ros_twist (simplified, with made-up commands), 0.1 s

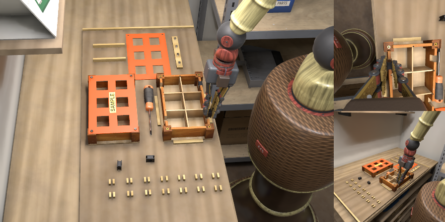R 332 -138 96, 15 7 -99, 91 -40 11, 12. Base. Camera 978 623 1208, -35 -55 -75, -87 48 5

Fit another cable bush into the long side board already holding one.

twist: {linear: {x: 0.008, y: -0.002, z: -0.023}, angular: {x: 0.00, y: 0.00, z: 0.00}}
gripper: {position: 0.000}
cmd_vel: {linear: {x: 0.000, y: 0.000}, angular: {z: 0.00}}
